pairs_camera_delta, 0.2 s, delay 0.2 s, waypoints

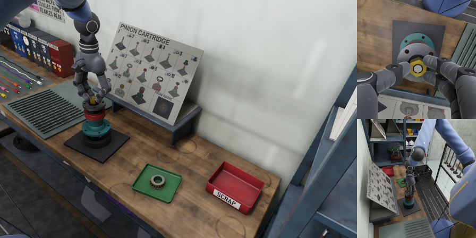R -313 -84 935, -11 80 58, -91 -32 27, 20, tips 0 -21 175, 15 20 177, -15 22 177. Base. Camera 744, 11 -80 -59

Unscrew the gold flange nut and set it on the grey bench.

position x=+1 y=-1 z=+0 rotation rx=+5.1 ry=-34.9 rz=-25.2 grip=-15 thumb thumb_x=+0 thumb_y=+24 thumb_z=-11 index index_x=+0 index_y=-19 index_z=-7 middle middle_x=+0 middle_y=-23 middle_z=-9 | base forward=+0 left=+0 turn_left=+0.0
